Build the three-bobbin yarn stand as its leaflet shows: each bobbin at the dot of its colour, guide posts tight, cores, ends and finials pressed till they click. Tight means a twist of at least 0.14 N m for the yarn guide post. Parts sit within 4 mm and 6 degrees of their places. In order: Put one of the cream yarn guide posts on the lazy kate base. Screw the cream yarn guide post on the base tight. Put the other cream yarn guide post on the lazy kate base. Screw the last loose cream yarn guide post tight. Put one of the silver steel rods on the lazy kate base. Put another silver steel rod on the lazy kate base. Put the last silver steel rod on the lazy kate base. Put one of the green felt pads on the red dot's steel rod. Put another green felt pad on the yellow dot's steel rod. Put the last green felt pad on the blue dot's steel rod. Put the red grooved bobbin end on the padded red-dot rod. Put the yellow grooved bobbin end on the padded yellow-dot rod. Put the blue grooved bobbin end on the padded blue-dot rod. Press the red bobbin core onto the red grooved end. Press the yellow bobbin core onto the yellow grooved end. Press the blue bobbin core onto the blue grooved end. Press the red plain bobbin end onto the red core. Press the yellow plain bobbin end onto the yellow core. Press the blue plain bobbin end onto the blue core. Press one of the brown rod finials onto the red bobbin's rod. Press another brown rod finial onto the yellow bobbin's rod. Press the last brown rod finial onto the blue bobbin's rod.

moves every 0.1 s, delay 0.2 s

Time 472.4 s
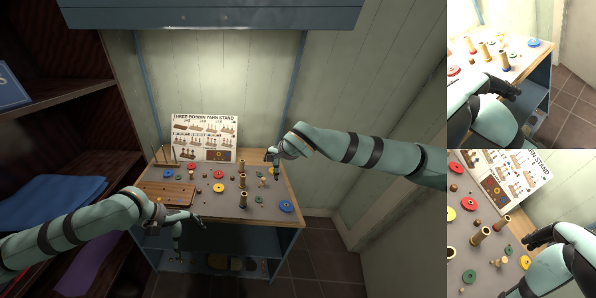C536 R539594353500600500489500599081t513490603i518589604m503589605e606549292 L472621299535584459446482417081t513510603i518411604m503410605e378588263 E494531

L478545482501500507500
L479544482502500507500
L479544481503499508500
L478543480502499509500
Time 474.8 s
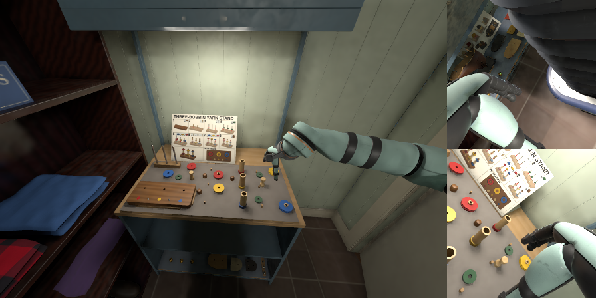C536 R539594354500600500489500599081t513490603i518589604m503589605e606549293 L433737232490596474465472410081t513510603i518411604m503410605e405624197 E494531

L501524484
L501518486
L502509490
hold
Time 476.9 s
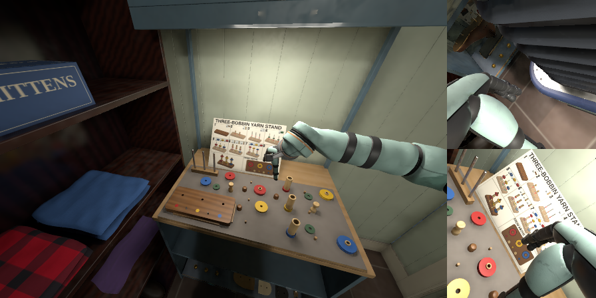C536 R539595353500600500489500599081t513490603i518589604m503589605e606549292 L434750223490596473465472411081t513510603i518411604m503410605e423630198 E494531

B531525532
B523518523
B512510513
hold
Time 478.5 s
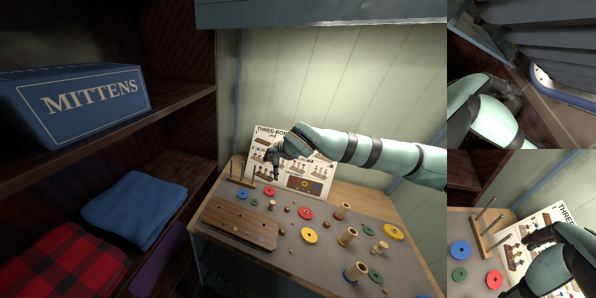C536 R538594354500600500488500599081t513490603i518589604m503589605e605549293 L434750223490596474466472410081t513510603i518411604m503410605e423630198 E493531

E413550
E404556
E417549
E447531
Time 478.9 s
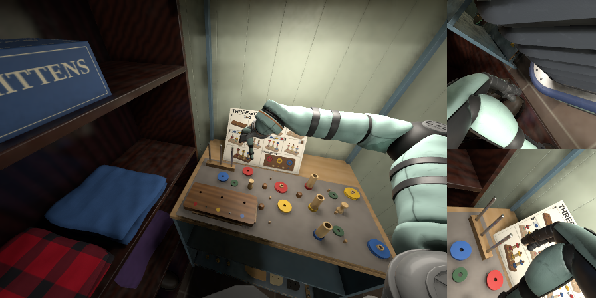C546 R497590363500600500458500591081t513490603i518589604m503589605e579545326 L437746206499596472495472404081t513510603i518411604m503410605e435626179 E475542

hold
hold
hold
hold
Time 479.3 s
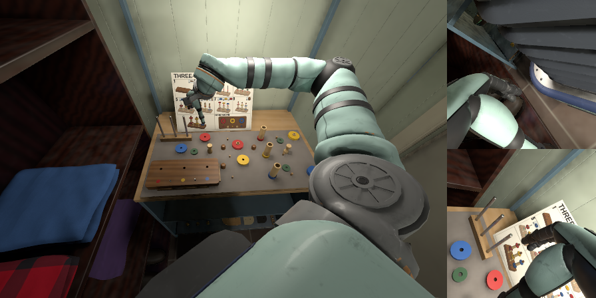C552 R473588362500600500443500582081t513490603i518589604m503589605e561543340 L442744197504596472512472405081t513510603i518411604m503410605e445624170 E465548

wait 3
R500499498499500500500
R499500495497501502500
R497502491493502503500
R495503486489502505500e500501500
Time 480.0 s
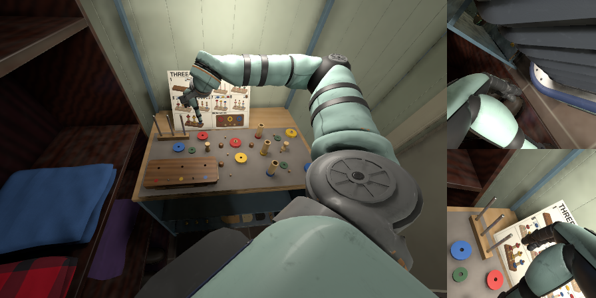C552 R472589361500600498443501582081t513490603i518589604m503589605e560544340 L442744197504596472513472405081t513510603i518411604m503410605e445624170 E464548

R493503482486503507500e500501500
R492502478482505508500e500503500
R491502473477507509500e500504500
R489499470474508510500e501504500
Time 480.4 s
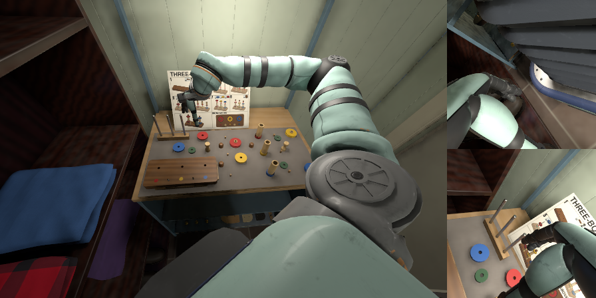C552 R469590354491598480446512583081t513490603i518589604m503589605e560545340 L442743197504596472513472405081t513510603i518411604m503410605e445624170 E464548

R487496468470510511500e502504500 Le501500502
R486491467465513511500e503504499
R485485467462515511500e503505499 Le500499502
R484480469459517511500e502507500
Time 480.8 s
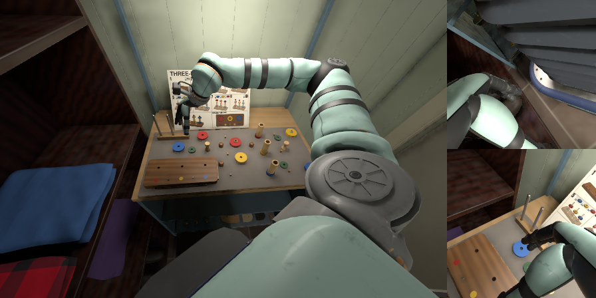C552 R462589338468573440455544578081t513490603i518589604m503590605e561547340 L442744197504596472513472405081t513510603i518411604m503410605e445625171 E464548

R483473474455519510500e503508500 Le499501498
R482467481451521509500e503508499
R483464490448523507500e503508499
R484463500444525506500e503509499
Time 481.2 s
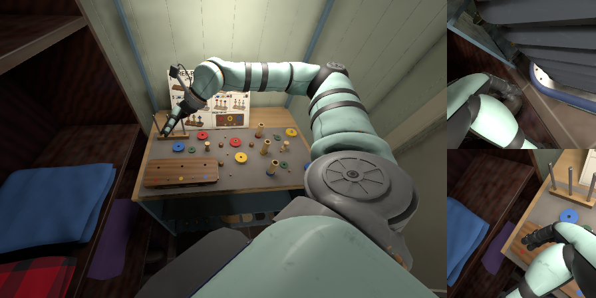C552 R454578327443526422464577552081t513490603i518589604m503590605e562549340 L442744197504596472513472405081t513510603i518411604m503410605e445624170 E464548

R486463511442526504500e503509499
R488467522440525501500e505510498
R491474530437525500500e505510498
R494483537435525499500e505509498
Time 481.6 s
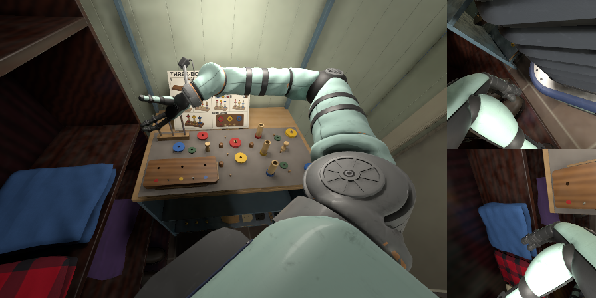C552 R446560330417465456466593488081t513490603i518589604m503590605e563552340 L442743197504596472513472405081t513510603i518411604m503410605e445624170 E464548

R498495542434524497500e504511498
R502505543434523496500e504509498
R505515541434522495500
R509523537436522495500
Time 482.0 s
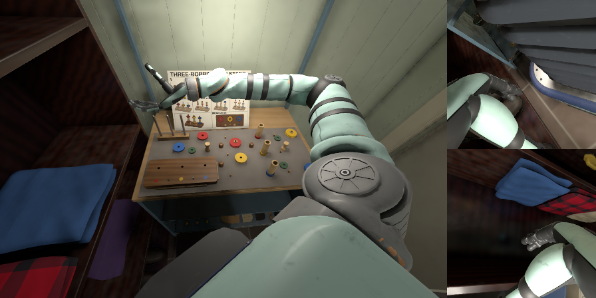C552 R444556353415466540449540424081t513490603i518589604m503590605e565556339 L442744197504596472513472405081t513510603i518411604m503410605e445624170 E464548

R513527532439522494500
R518528527442522493500e506505497
R523527521447523492500e508505496
R527525513453522489500e510502496
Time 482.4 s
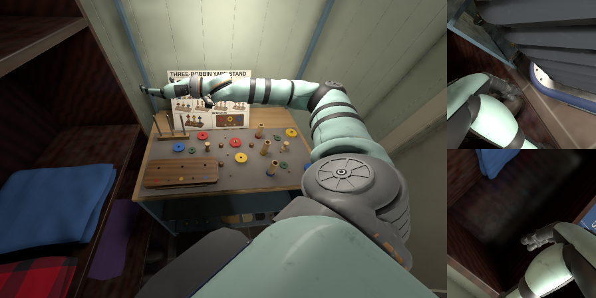C552 R451570369435530570424474440081t513490603i518589604m503590605e568558338 L442744197504596472513472405081t513510603i518411604m503410605e445624170 E464548

R531520506458521487500e510500496
R533514497463518487500e509498496
R532509491468514487500e509496496
R530505487473511486500e507496497
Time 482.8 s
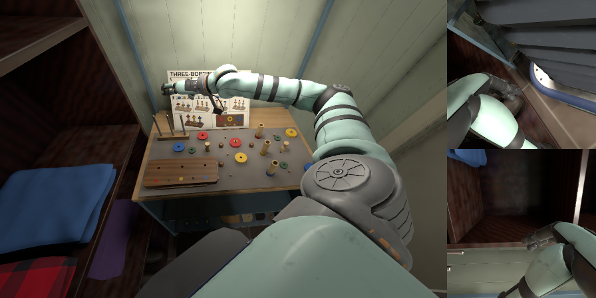C552 R463581372461576552408464484081t513490603i518589604m503590605e572559336 L442743197504596472513472405081t513510603i518411604m503410605e445624170 E464548

R528502484478508487500e507496497
R526499483481506488500e506497497
R523497484484504489500e504497498
R520496486487503491500e504496498
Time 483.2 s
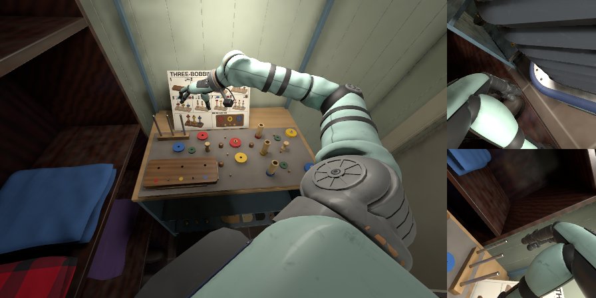C552 R478584365486597519402484512081t513490603i518589604m503590605e576557334 L442743197504596472513472405081t513510603i518411604m503410605e445624170 E464548

R516497487490502492500e505497498
R512496490493501494500e502498499
R509496493495500496500e502498499
R505497495497500497500e500499500
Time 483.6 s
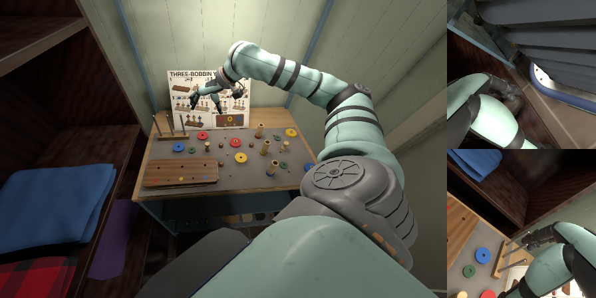C552 R486584359497600504402496517081t513490603i518589604m503590605e578556333 L442743197504596472513472405081t513510603i518411604m503410605e445624170 E464548

hold
hold
hold
R500498499
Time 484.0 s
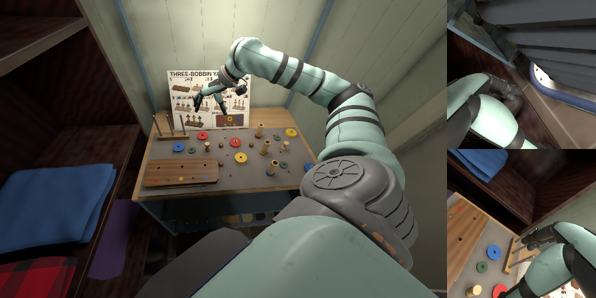C552 R488583358500600500402500518081t513490603i518589604m503590605e578556333 L442743197504596472513472405081t513510603i518411604m503410605e445624170 E464548

hold
R500497498
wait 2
R499511504500504500500t500501500i500499500m500498500
R499524509500509500500t500507501i500493501m500493500
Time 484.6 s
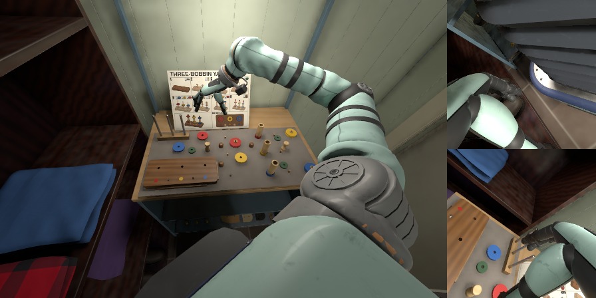C552 R488583357500600500402500517081t513490603i518589604m503590605e578556333 L442743197504596472513472405081t513510603i518411604m503410605e445624170 E464548

R499533512500512501500t500511501i500488501m500488500
R499538514501514501500t500515501i500486501m500488500
R498541515501514500500t500513500i500488500m500488500
R498541515500514500500t500508500i500495500
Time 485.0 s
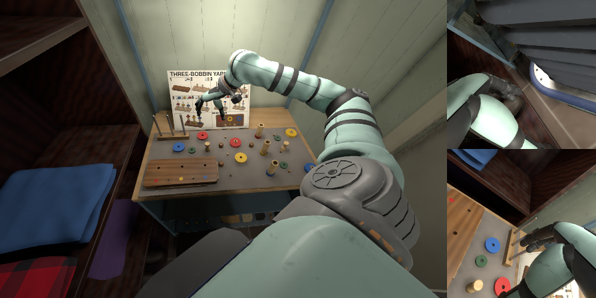C552 R487595362500600499405500531069t513498604i518579605m503581605e578562332 L442743197504596472513472405081t513510603i518411604m503410605e445624170 E464548

R499539514500514500500t500509500i500495500
R499537513501514500500t500503500i500499500
R499533512501512500500t500503500i500498500m500499500
R499528510501510500500t501514498i500491499m500494499
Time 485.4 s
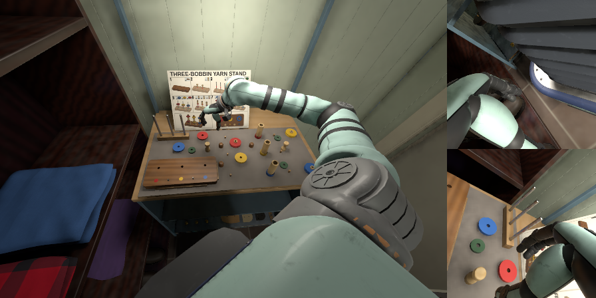C552 R487614369500600499414500551048t513510605i518570606m503571605e575572331 L442743197504596472513472405081t513510603i518411604m503410605e445624170 E464548

R499523508501509500500t499500500i500498500m500498500
R499517506501507500500t500504500i500496500m500497500
R500509503t499493500i500503500m500500501
hold
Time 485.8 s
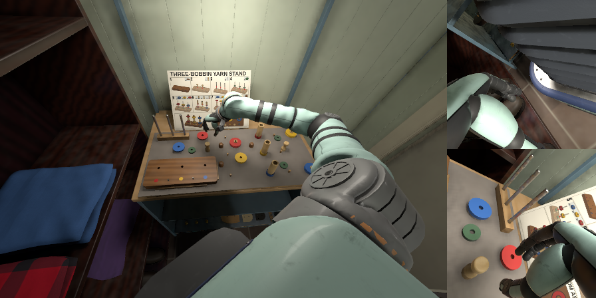C552 R487626373500600499422500563038t513516604i518565605m503568605e572579330 L442743197504596472513472405081t513510603i518411604m503410605e445624170 E464548

hold
Rt500498500
R499499498
R493505491
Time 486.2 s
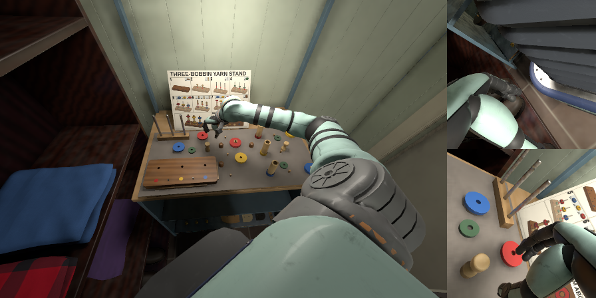C552 R487628374500600500423500564044t512511604i518568605m503568606e572579330 L442743197504596472513472405081t513510603i518411604m503410605e445624170 E464548

R488511485
R488515486
R492518490
R496516494
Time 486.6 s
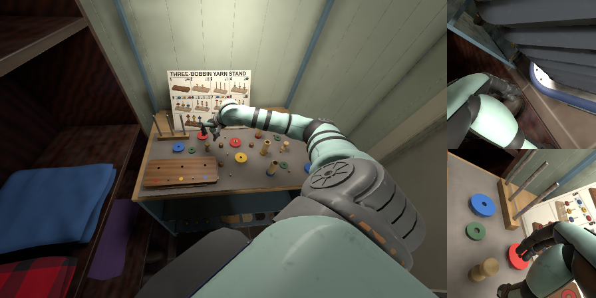C552 R483632370500600500423500564044t512511604i518568605m503568606e570584329 L442743197504596472513472405081t513510603i518411604m503410605e445624170 E464548

R499512497
R501506499
hold
hold
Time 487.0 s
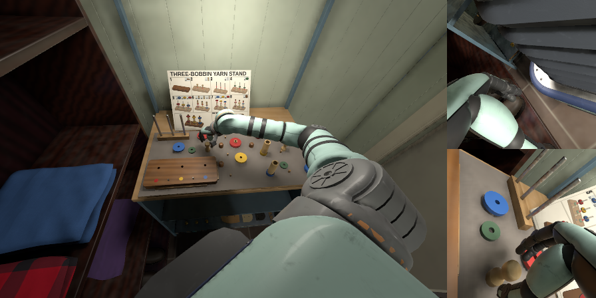C552 R482639368500600500423500564044t512511604i518568605m503568606e569587328 L442743197504596472513472405081t513510603i518411604m503410605e445624170 E464548

hold
Rt500505500i500495500m500494499
hold
Rt500505500i500495500m500494500
Rt500504500i500495500m500495500
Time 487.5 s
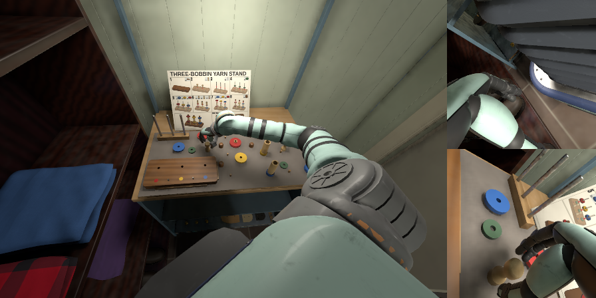C552 R482639368500600500423500564036t512515604i518564605m503563605e569587328 L442743197504596472513472405081t513510603i518411604m503410605e445624170 E464548

Rt500504500i500495500m500495500
Rt500504500i500495500m500495500
Rt500504500i500495500m500495500
Rt500504500i500495500m500495500
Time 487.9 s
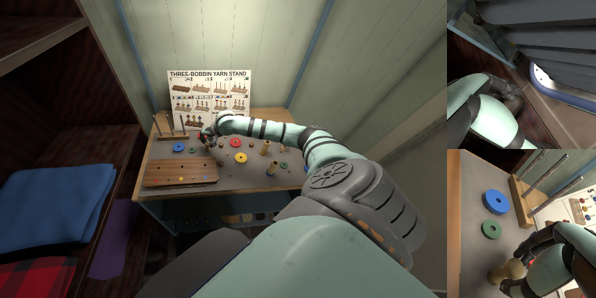C552 R482639368500600500423500564027t513518604i518558605m504558605e569587328 L442743197504596472513472405081t513510603i518411604m503410605e445624170 E464548

Rt500504500i500495500m500495500
Rt500501500i500495500m500495500
Rt500502499i500498499m500499499
Rt501508498i500496498m500499499
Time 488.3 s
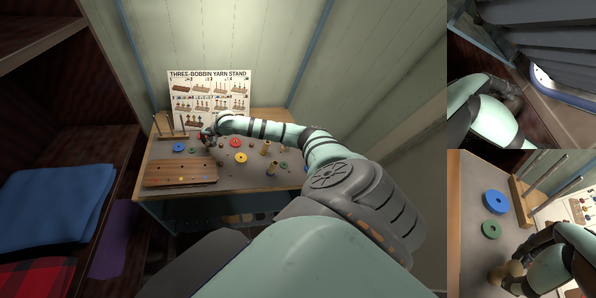C552 R482639368500600500423500564020t513520605i518554606m503553606e569587328 L442743197504596472513472405081t513510603i518411604m503410605e445624170 E464548

Rt501514497i500494498m500498499
Rt501514497i500493498m500497499
Rt501513497i499492498m500495498
R499496499t501513497i499490497m500494498
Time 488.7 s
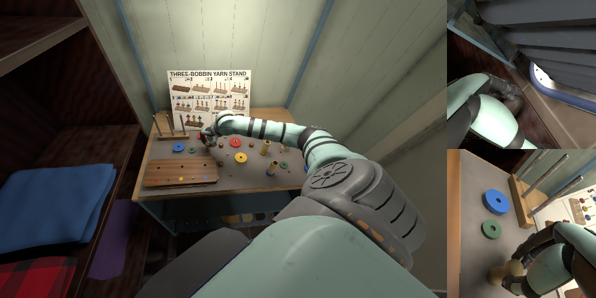C552 R482639368500600500423500564018t513523604i518554605m503553605e569587328 L442743197504596472513472405081t513510603i518411604m503410605e445624170 E464548

R499493499
R498488497500498500500
R496481494500493500500
R492479490500488500500
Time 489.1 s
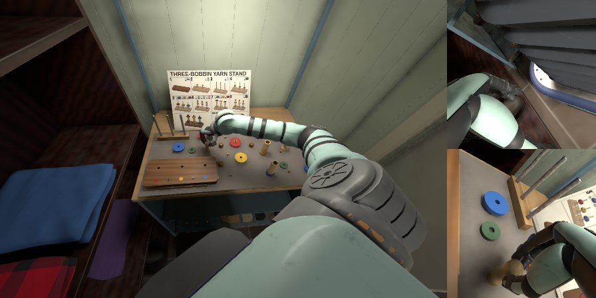C552 R481636368500600500423500563018t513522604i518553605m503552605e569586329 L442743197504596472513472405081t513510603i518411604m503410605e445624170 E464548

R488485488500484500500
R487491486500482500500
R487493486500482500500
R487495486500482500500
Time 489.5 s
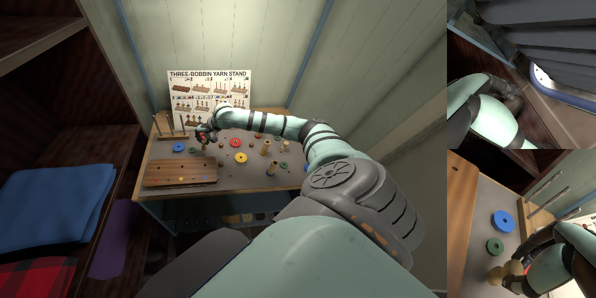C552 R477630363500600500410500544018t513522604i518553605m503552605e567582331 L442743197504596472513472405081t513510603i518411604m503410605e445624170 E464548

R486495485499482500500e489502503
R487496485499481500500
R487496486500481500500
R487497486500482500500
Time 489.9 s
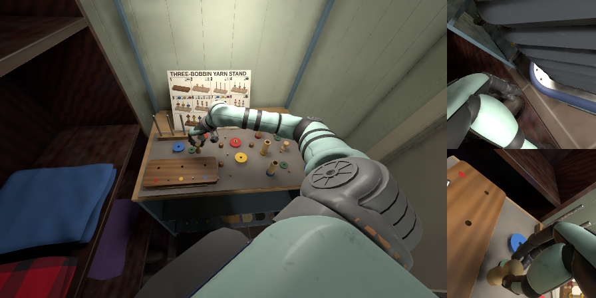C552 R470629356500600500401500513018t513522604i518553605m503552605e563582333 L442743197504596472513472405081t513510603i518411604m503410605e445624170 E464548

R487497486500482500500
R487497485500482500500
R487496485500482500500
R487497485500482500500
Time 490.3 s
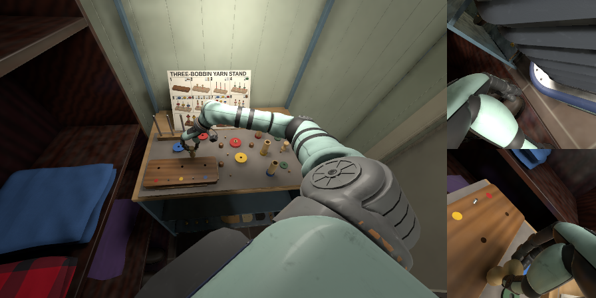C552 R465628351500600500401500488018t513522604i518553605m503552605e557583334 L442743197504596472513472405081t513510603i518411604m503410605e445624170 E464548

R487497486500481500500
R487497486499481500500
R487497486500482500500
R487497486500482500500
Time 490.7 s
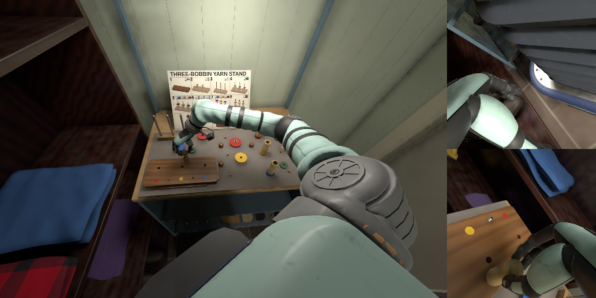C552 R459628345500600500408500460018t513522604i518553605m503552605e548583335 L442743197504596472513472405081t513510603i518411604m503410605e445624170 E464548

R487497485500482500500
R487496485500482500500
R487496485500482500500
R487497485500482500500
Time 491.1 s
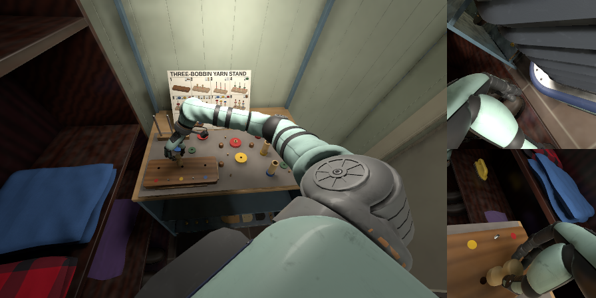C552 R453627339500600500423500436018t513522604i518553605m503552605e538583336 L442744197504596472513472405081t513510603i518411604m503410605e445624170 E464548

R488497486500482500500
R488497486500482500500
R487497485501481500500
R487498485501481500500
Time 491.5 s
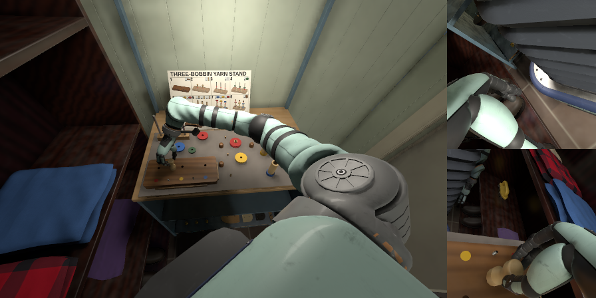C552 R447626333500600499444500417018t513522604i518553605m503552605e527582335 L442743197504596472513472405081t513510603i518411604m503410605e445624170 E464548

R487498486500482500500
R487498486500482500500
R488498486500482500500
R491498489500487500500
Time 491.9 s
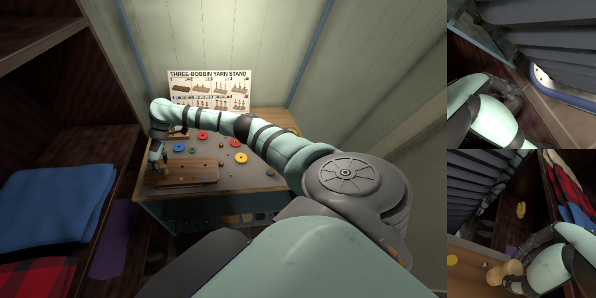C552 R441626327500600500471500404018t513522604i518553605m503552605e515580332 L443743197504596472513472405081t513510603i518411604m503410605e445624170 E464548

R496498495501494500500
hold
R502498499
hold
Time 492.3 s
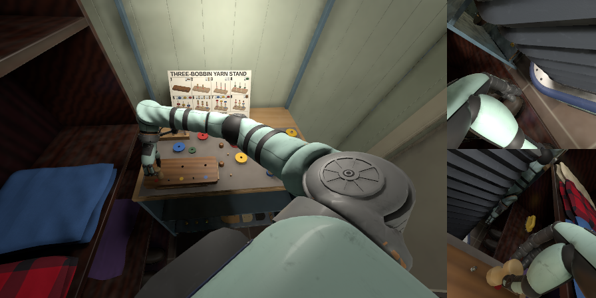C552 R438626324500600500483500402018t513522604i518553605m503552605e509579331 L443744197504596472513472405081t513510603i518411604m503410605e445624170 E464548

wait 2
R501499500
R501500500
hold
Rt500514496m501496498
